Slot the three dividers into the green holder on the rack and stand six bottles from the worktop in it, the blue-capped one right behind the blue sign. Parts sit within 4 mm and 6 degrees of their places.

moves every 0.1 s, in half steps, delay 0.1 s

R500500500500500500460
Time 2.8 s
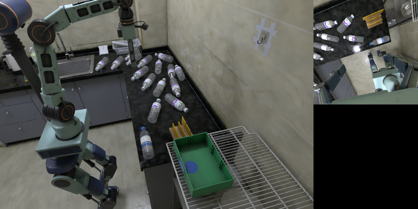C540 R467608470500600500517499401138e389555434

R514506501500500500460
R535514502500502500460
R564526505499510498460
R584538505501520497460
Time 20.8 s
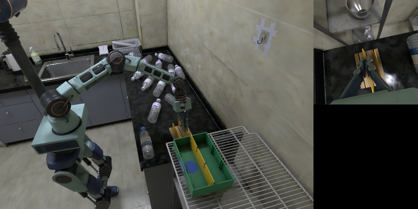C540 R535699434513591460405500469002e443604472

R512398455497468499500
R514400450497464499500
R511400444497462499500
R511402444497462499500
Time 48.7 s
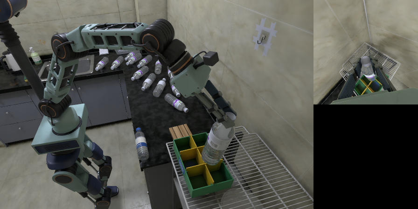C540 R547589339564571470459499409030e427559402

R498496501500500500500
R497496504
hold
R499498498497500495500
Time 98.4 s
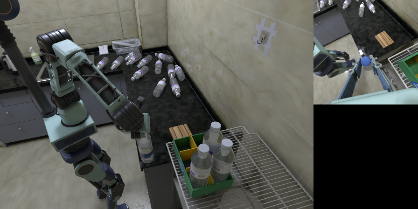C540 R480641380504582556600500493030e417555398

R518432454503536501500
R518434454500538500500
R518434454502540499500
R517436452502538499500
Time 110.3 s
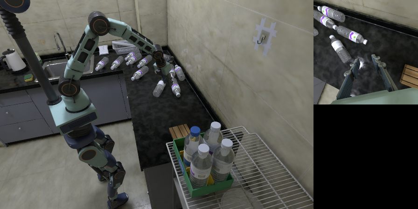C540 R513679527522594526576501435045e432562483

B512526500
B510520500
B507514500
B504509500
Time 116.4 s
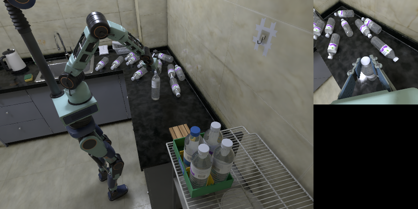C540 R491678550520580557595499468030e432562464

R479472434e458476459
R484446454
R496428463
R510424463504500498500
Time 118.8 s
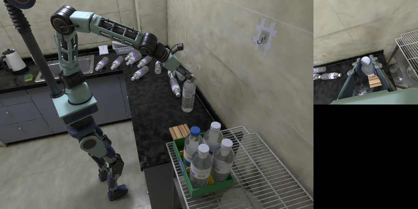C540 R540621445569571514519500402030e409551453

R521442407499538498500
R515438406499538498500
R507432408499538498500
R502432410499538498500
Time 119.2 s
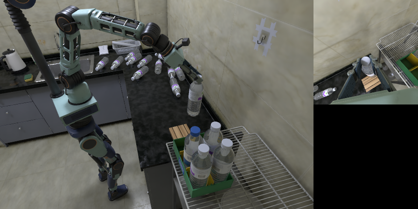C540 R544609424570572494491500400030e412551455

R498432411499538498500
R493436411499538498500
R490440405499538498500
R488444405499534498500
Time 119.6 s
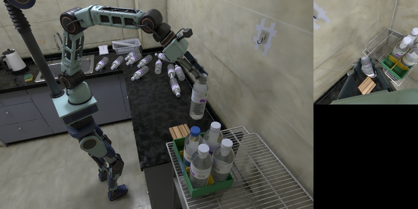C540 R543595404565571474463500407030e417554456

R487456400499528498500
R486472398499520498500
R488488406499512498500
R491498432499506498500
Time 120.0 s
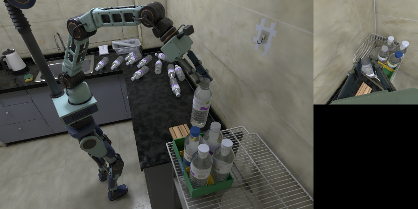C540 R540589383560571464449500414030e423559449

R495502462
hold
hold
hold
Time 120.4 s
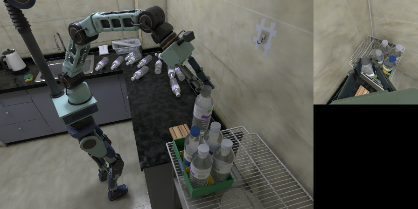C540 R540590378560571464448500415030e424561447

hold
R497496499
hold
R496494500
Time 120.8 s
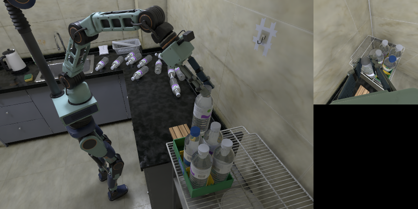C540 R540590377560571463448500415030e424561447

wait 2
R498496501
hold
R499496498499500498500
R500502487497500495500
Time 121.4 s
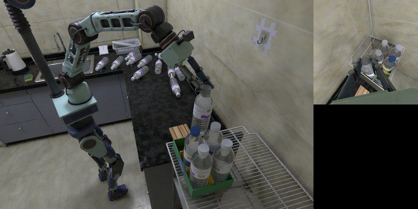C540 R540590377560571463448500415030e424561447

R500510475496502493500
R499520478497502495500
R499528489
R499534498501500497500
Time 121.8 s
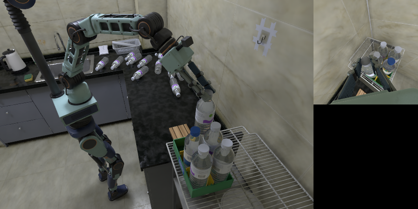C540 R540594373563568462447501415030e423560446

R498540501
R496548502500500500500
R496554502
R498548501
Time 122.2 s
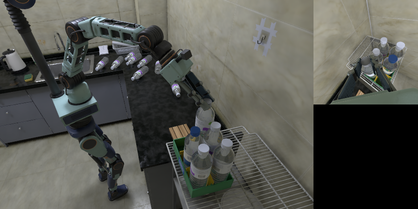C540 R540604373563567462447501415030e422560447

R498538501
R496524502
R496514502
hold
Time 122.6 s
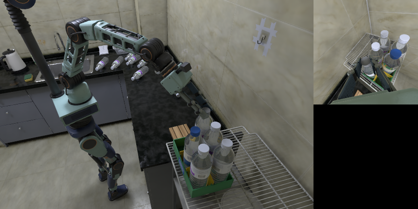C540 R540613373563568462447501415030e422560446

hold
hold
R500502500500500500515
hold
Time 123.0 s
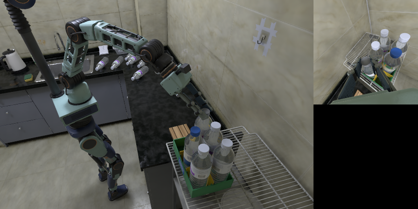C540 R540613373563567462447501415033e422560446

hold
hold
R491494505
R480478513
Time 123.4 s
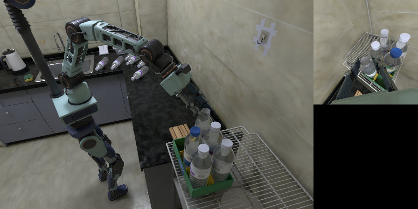C540 R540613373563568462447501415045e422559447

R473468526
R473470539
R481484562501498502500
R493500588502496504500
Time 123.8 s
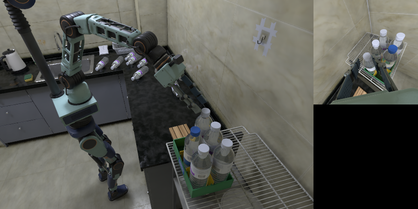C540 R534607382563568462448501415045e415553453

R503514603503494505500e480482535
R507524607505492509500
R506530605506488511500
R508534609507484512500
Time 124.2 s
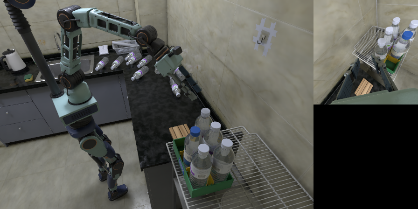C540 R535611405562572468453501412045e412550461

R507536607507482512500
R507538607508480514500
R504540605506480515500
R500544602506480515500
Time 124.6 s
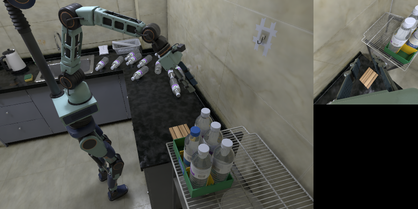C540 R537620428558579480466501406045e413550464

R498546603506478515500
R492546600504478516500
R488548600504480516500
R484548597503480514500
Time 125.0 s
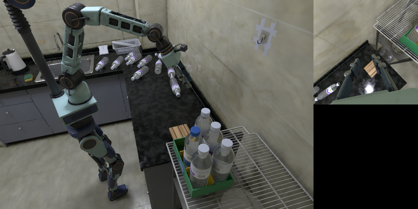C540 R535630450551586491481501402045e415551467

R478550595503480514500
R471550595503480514500
R467550595502480512500
R462548591500480513500
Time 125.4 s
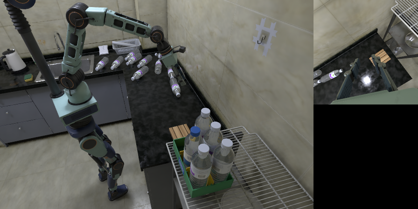C540 R530641471543590499496501400045e416551471

R459548588500480513500
R454548588499480512500
R450546588499480512500
R447544587499478512500e503502510
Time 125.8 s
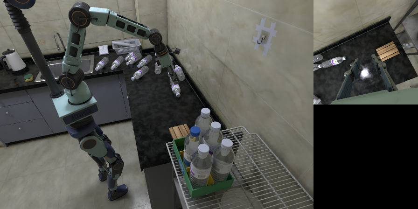C540 R520651490534594504511500401045e417551475

R444544587499478512500
R444542582498480513500
R441542586498480513500
R441542584497480511500
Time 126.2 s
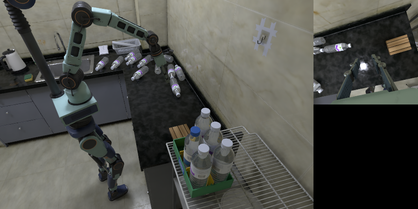C540 R507661509525597507527500404045e418552479

R440540582498480510500
R438538583498480510500
R438536583498480508500
R438536583496480509500
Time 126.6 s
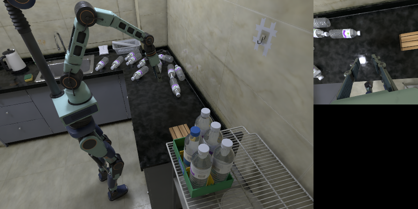C540 R494670527517598508541500409045e419553485

R438536583496480509500
R437538586498480508500
R437536586497482506500
R438534583497482506500
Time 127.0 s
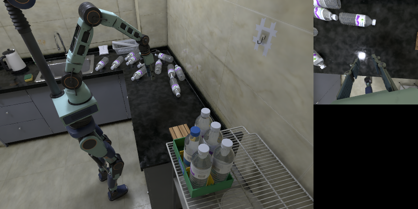C540 R481678546510599507554500416045e422556494

R439534585497480506500e518524542
R441534584497480506500e519526544
R441534586496480505500e516528551
R441534588497480504500e511532555
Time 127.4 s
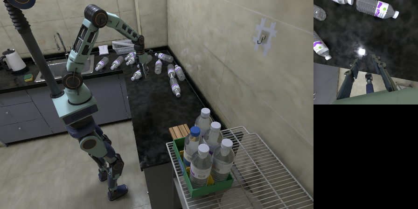C540 R467685565505600504566499425045e425562504

R441534586497480504500
R443534585497482504500
R444534587497482504500
R445536588497482504500
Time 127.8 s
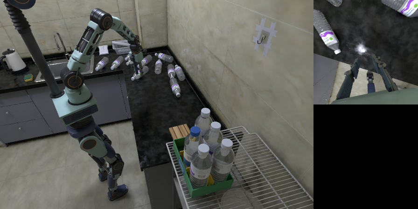C540 R455693584502600502576500435045e426570518

R446536586497486504500
R445538588499488503500
R448542589500490500500
R451544587500492500500
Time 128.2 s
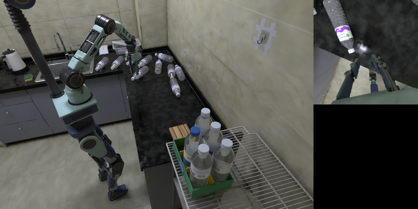C540 R443701604500600499582500443045e424583534

R461544571
R474540548503498501500
R484528529
R495512512
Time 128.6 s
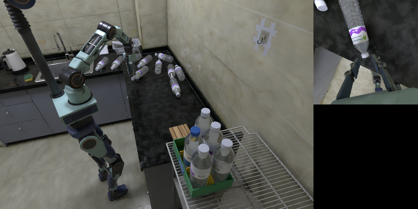C540 R437710615500600499583500445045e422593543

hold
hold
R500498500500500500500
hold
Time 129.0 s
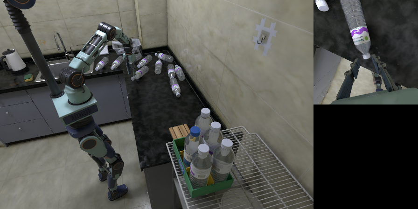C540 R437710616500600500583500445045e421593543

R500510500
R503528496500498500500
R503546496
R503556496
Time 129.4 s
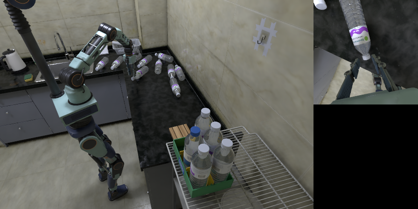C540 R437715615500600500584500445045e422596544

R502552499
R500540500
R500524500
hold
